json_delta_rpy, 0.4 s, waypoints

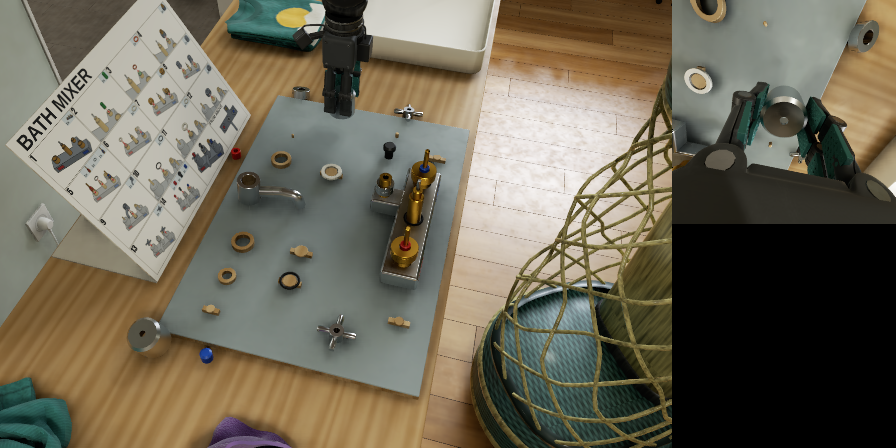R 579 -378 92, 1 -1 -100, -53 -85 0, 47. Camera 845 461 797, -18 -60 -78, -96 29 0

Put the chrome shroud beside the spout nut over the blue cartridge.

{"arm": {"position": {"x": -47.8, "y": 123.1, "z": 63.4}, "rotation": {"roll": 0.2, "pitch": 0.3, "yaw": 0.1}, "grip": 0.33}}
